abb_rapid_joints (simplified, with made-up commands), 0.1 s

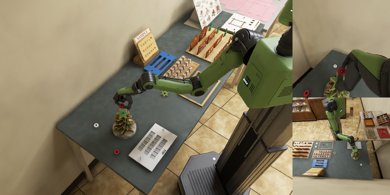R joints 21 11 95 -73 52, 626 -236 209, 29 31 -91, 72 -69 0, 14, tips 17 25 106, 18 64 108, 6 44 69, -10 41 60. Torso joints 890. Base. Camera 668 526 1159, -15 -64 -76, -98 22 1
MoveAbsJ [20.9,10.6,95.0,-73.5,52.4], v10, fine, tool0;
g_MoveTo 13.5;
Set_thumb [17.4,25.4,106.1];
Set_index [17.6,64.1,107.6];
Set_middle [6.2,43.9,68.6];
Set_ring [-9.9,41.1,60.2];
Set_torso [890.4];
Set_base [0.0,0.0,0.0];

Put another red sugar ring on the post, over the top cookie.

MoveAbsJ [19.7,10.4,92.2,-69.4,52.2], v200, fine, tool0;
g_MoveTo 11.9;
Set_thumb [17.0,26.0,105.6];
Set_index [17.9,61.7,106.7];
Set_middle [6.2,43.9,68.9];
Set_ring [-9.9,41.2,60.1];
Set_base [-0.1,0.0,0.0];
